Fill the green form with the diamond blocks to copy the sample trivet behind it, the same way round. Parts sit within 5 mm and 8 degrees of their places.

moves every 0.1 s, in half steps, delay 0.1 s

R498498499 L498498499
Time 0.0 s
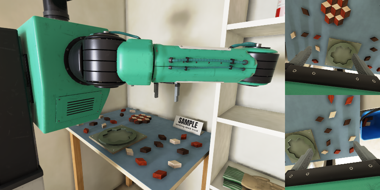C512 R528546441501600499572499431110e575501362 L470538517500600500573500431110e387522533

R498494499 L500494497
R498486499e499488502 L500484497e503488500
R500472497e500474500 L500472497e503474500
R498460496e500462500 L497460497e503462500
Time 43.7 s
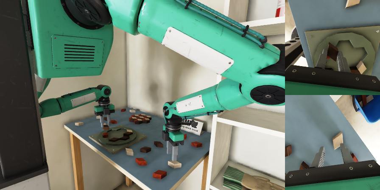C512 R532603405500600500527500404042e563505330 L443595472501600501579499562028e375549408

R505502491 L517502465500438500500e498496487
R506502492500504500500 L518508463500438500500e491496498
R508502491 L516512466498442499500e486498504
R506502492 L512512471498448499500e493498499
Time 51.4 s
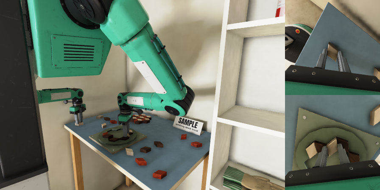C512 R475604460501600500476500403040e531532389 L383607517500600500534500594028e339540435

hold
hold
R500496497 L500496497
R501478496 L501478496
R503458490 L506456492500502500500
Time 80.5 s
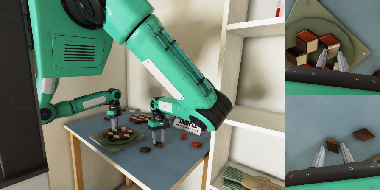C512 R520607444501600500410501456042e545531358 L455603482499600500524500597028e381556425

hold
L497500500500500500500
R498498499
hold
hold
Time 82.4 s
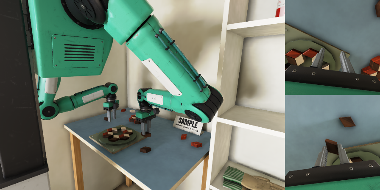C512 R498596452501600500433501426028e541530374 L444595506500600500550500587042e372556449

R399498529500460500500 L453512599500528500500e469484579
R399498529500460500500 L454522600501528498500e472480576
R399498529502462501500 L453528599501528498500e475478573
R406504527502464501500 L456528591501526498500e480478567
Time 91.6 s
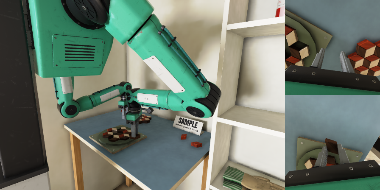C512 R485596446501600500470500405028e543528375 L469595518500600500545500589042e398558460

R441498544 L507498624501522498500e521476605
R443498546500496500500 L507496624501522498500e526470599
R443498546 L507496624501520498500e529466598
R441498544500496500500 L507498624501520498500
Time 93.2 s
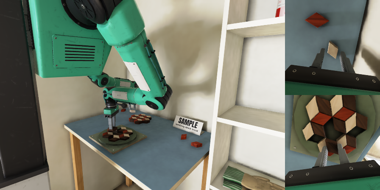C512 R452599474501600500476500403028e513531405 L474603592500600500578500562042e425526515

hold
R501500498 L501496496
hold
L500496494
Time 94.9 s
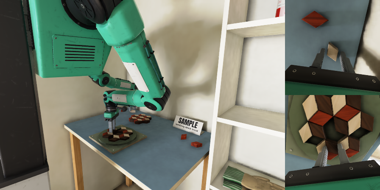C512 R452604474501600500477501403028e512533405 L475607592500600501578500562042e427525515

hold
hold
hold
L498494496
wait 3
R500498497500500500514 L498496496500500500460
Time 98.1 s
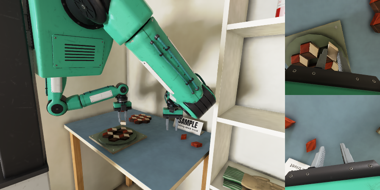C512 R548601467500600500401500514042e542529376 L465594487501600501595499532028e378557455

R585524493500538497500 L491516403500508500500
R556516495500526497500 L493518434500506500500
R525506498501512498500 L498510469
hold
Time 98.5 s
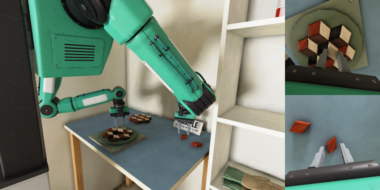C512 R561604466501600500406501533042e542527378 L464597472501600501596499528028e374557448

hold
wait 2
R498498499
R497498500 L497502500
L499502502
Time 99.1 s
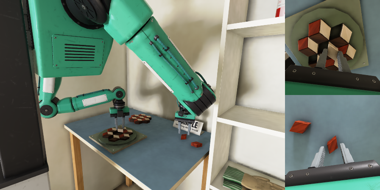C512 R561604466501600500406501533042e542527378 L464597472501600501596499528028e374557448

hold
hold
hold
R500502497 L498502499
R501508498 L498504499
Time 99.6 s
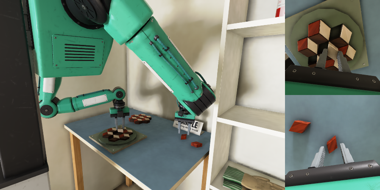C512 R561605467501600500406501533042e542527378 L464598473501600501596499528028e375557448

R501512498 L498510499
R498512499 L498514499
R498510499 L498518499
R498506499 L498522499502500501500
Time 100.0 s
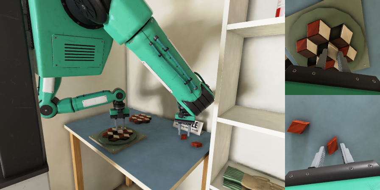C512 R561607466501600500406501533042e541528379 L464601472501600501596499528028e374556448

R498502499 L500514500
hold
L498500499
hold
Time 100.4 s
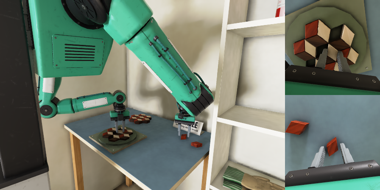C512 R561608467501600500406501533042e541528379 L464603473500600501596500528028e374556447

hold
hold
L498498499500500500514
hold
hold
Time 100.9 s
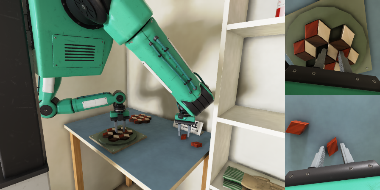C512 R561608467501600500406501533042e541528379 L464603473500600501596500528042e374556447

hold
L498486499
L497464500
L481454513
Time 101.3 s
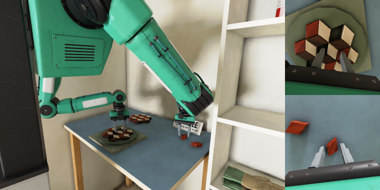C512 R561608467501600500406501533042e541528379 L464600473500600501596499528042e374557447

L455464535
L428480554e442482532
L415492566e430476535
L408496571e426470532
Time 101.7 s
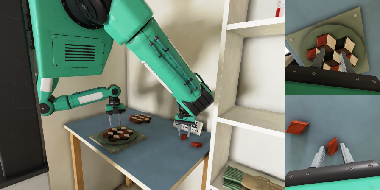C512 R561608466501600500406501533042e541528379 L452595483500600501596499528042e364553453

L409494570e429466528
L412486570
L412476570500500500500
L417472563
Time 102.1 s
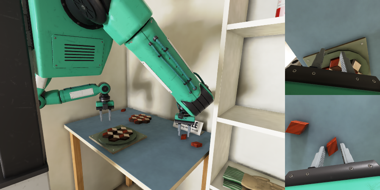C512 R561608467501600500406501533042e541528379 L433592498501600501596499528042e349545458

L429474555
L452482538
L477490515
L494496500
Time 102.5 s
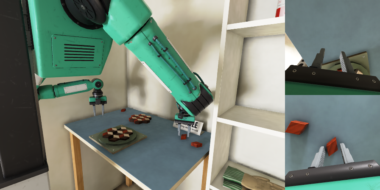C512 R560608467501600500406501533042e541528379 L423589507501600501596499528042e341540460

hold
hold
R500498497
R500498497500498500460
R500498497500498500460
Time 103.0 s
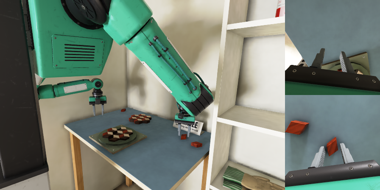C512 R561608467501600500406501533042e541528379 L423588507500600501596499528042e341540460

R500498497500500500461
hold
R498494499 L502498501
R497474497500496500500 L507502522500504500500
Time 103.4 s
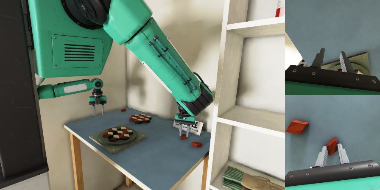C512 R561608467501600500405501533028e541528379 L423588507500600501596499528042e341540461

R488454498500492500500 L515506547500508500500
R454448498500486500500 L525512576500512500500
R413454500500482500500 L530514594500516500500
R384466498500480500500 L532514604500518500500
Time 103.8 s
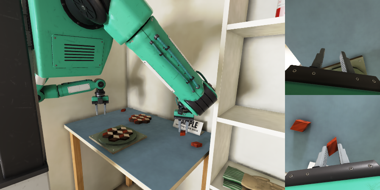C512 R554599467501600500403501526028e543528375 L427591519500600501598500521042e348542472

R374478497499480502500e474524499 L532514604500516500500
R368488498499478502500 L534514602501516498500
R367496499499478502500 L534510605501518498500
R367498499500478500500 L535506604501518498500
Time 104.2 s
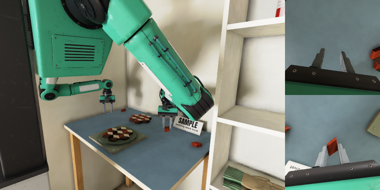C512 R528596467501600500401501510028e538532376 L434594541500600500600500509042e359541488

R367500499500480500500 L536500606501516498500
R368498498500480500500 L534498602500516500500
R368498498499480502500 L534496602503518500500
R368498498499478502500e446522533 L535506604503518500500
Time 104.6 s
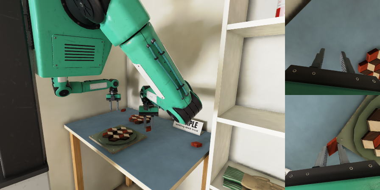C512 R500596468501600500400501496028e529537381 L442595564500600500600500497042e373537503

R369498499500478500500 L534516602501516498500
R368500498500478500500 L535524604501516498500
R369500499502480501500e455496553 L535528601503516500500
R386510498500482503500e460492550 L531526587503516500500
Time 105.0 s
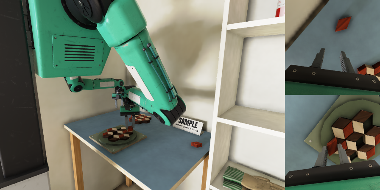C512 R473596469501600500402501480028e518539390 L449599586501600500599499485042e393531515

R412518499500486500500 L525520569503512500500
R449514496500492500500 L514510539
R480504496 L505500510503502500500
L500496494502502501500
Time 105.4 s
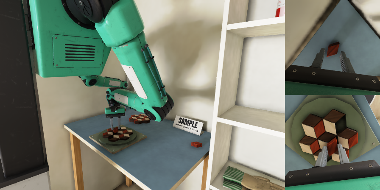C512 R457599469501600500404501472028e512539395 L453603599501600500598499478042e405524520

hold
L501498496
hold
hold
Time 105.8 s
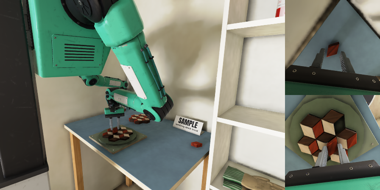C512 R457599469501600500404501472028e512539395 L453603598500600500597500477042e406524520

hold
R503498497 L500494494
hold
L500496494
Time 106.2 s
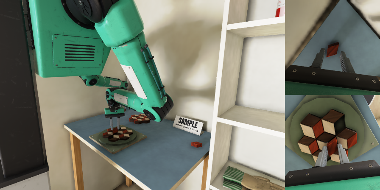C512 R458599469501600500404501472028e513539394 L453603598500600501597500477042e405525520

hold
hold
R497502497 L498502499
R497506497 L498508499
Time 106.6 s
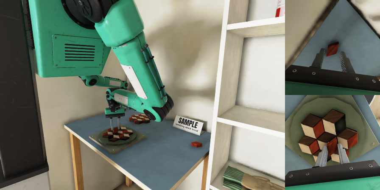C512 R458599469501600500404501472028e512539395 L453603598500600500597500477042e406525520

R500510497 L500512497
R501512498 L500510497
R500516497 L498508496
R501520496 L498506496
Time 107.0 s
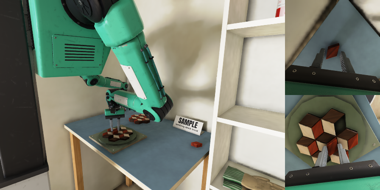C512 R457602469501600500404501472028e512540394 L453606598500600500597500477042e408524520

R500514497
hold
hold
hold
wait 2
